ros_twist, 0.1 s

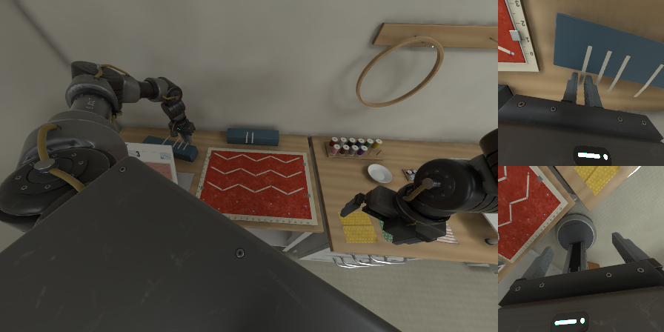R 354 -154 1108, 0 0 -100, 0 -100 0, 110. L 450 630 865, -1 0 -100, -28 96 0, 14. Base. Head 32 56. Camera 110 38 1519, 47 30 -83, 53 -85 0

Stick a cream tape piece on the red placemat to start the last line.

right_twist: {linear: {x: 0.000, y: 0.000, z: 0.000}, angular: {x: 0.00, y: 0.00, z: 0.00}}
right_gripper: {position: 0.110}
left_twist: {linear: {x: 0.003, y: 0.000, z: -0.006}, angular: {x: 0.03, y: -0.06, z: 0.01}}
left_gripper: {position: 0.011}
cmd_vel: {linear: {x: 0.000, y: 0.000}, angular: {z: 0.00}}
head: {pan: 0.00, tilt: 0.00}
